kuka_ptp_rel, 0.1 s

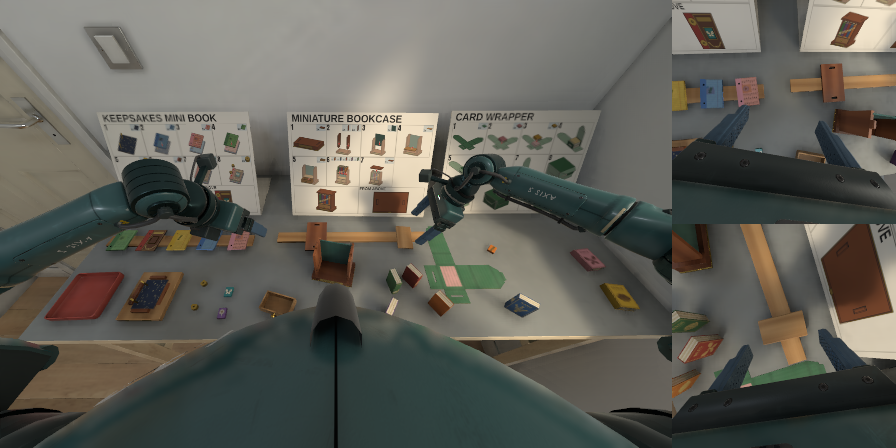R joints 66 52 -79 88 -87 67 -53, 502 -227 66, 5 37 -93, 99 -11 1, 92. L joints 48 60 -53 132 -125 84 46, 422 210 158, 43 -12 -89, -27 -96 -1, 93. Torso joints 415. Base. Head 0 50. Camera 106 0 539, 65 0 -76, 0 -100 0

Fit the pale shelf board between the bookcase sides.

R: PTP_REL {A1 -0.83, A2 -0.60, A3 -0.23, A4 -1.03, A5 -0.14, A6 -0.73, A7 -1.19}
